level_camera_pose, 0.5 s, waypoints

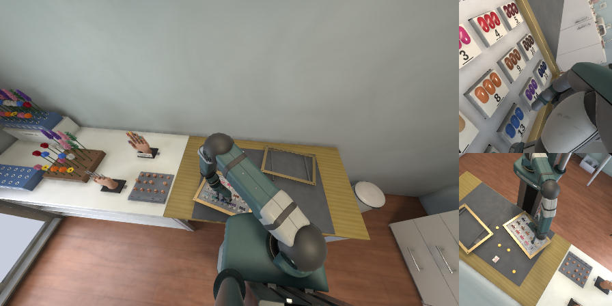R -37 919 278, -15 93 -35, 92 0 -39, 32, tips 15 14 124, 15 79 126, 7 44 71. Base. Camera 967, 0 83 56, 100 0 0
R491730319485593465592500461032t500500500i500500500m500500500 B500500500

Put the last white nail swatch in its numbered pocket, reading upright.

R497722337459586469591535476036t500497500i500503500m500500503
